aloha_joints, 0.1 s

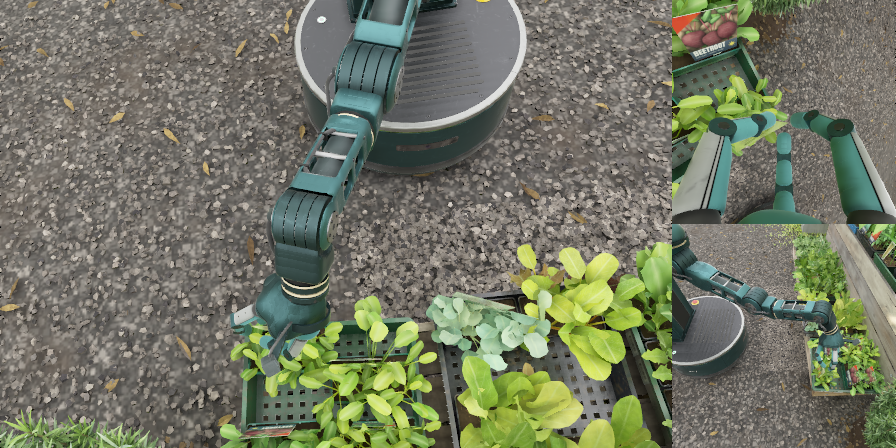R joints 25 71 38 5 -74 112, 681 -353 405, 1 -58 -81, -85 -44 30, 21, tips 0 -20 152, 16 9 151, -16 9 151. Torso joints 6. Camera 875 -201 1143, -42 -2 -91, 12 99 -8
[0.434, 1.240, 0.655, 0.086, -1.287, 1.954, 0.14, 0.000, -0.020, 0.152, 0.016, 0.009, 0.151, -0.016, 0.009, 0.151, 0.006]

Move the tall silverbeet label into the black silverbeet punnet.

[0.452, 1.200, 0.695, 0.098, -1.285, 1.948, 0.15, 0.000, -0.020, 0.153, 0.016, 0.009, 0.152, -0.016, 0.009, 0.152, 0.006]
